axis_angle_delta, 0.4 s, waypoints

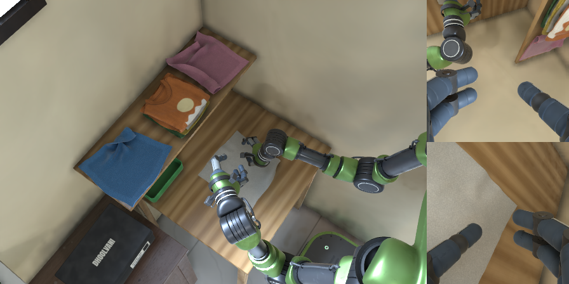R 634 -99 913, 66 -23 -72, 44 -65 62, 30, tips 0 -25 146, 12 23 147, -12 23 146. L 549 133 1313, 32 -73 -61, 88 0 47, 40, tips 0 29 146, 12 -28 146, -12 -28 147. Base. Camera 260 544 2493, 29 -34 -90, -81 -58 -4

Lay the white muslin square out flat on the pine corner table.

right position: -2.1 -3.1 -2.6; rotation: 0.50 0.32 -0.80 30.4; thumb: 0.0 0.0 0.0; index: 0.0 0.0 0.0; middle: 0.0 0.0 0.0
left position: 0.0 0.0 0.0; gripper: 4.0; thumb: 0.0 0.0 0.0; index: 0.0 0.0 0.1; middle: 0.0 0.0 0.1
base: 0.0 0.0 0.0
